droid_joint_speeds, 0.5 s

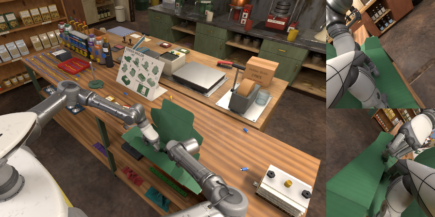R joints 67 44 -85 98 78 -32 -26, 649 -46 13, 25 0 -97, 1 100 0, 75, tips 9 -10 132, 16 115 133, 6 47 80, -11 43 72. L joints 69 49 -82 103 95 -42 -31, 594 73 37, 2 1 -100, 0 100 2, 28, tips 15 -19 121, 17 -81 122, 7 -47 80, -11 -43 71. Torso joints 764. Base. Camera 101 -423 935, 58 48 -65, 64 -77 0

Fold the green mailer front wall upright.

[0.01, 0.01, 0.00, 0.02, -0.01, -0.01, 0.02, 0.42, 0.000, 0.000, 0.000, -0.002, -0.002, 0.000, 0.000, 0.000, 0.000, 0.000, 0.000, 0.000, 0.09, 0.10, 0.01, 0.13, 0.07, -0.02, 0.03, 0.32, -0.008, 0.032, 0.010, 0.005, -0.021, 0.013, 0.000, 0.000, 0.000, 0.000, 0.000, 0.000, -0.006, 0.000, 0.000, 0.000]
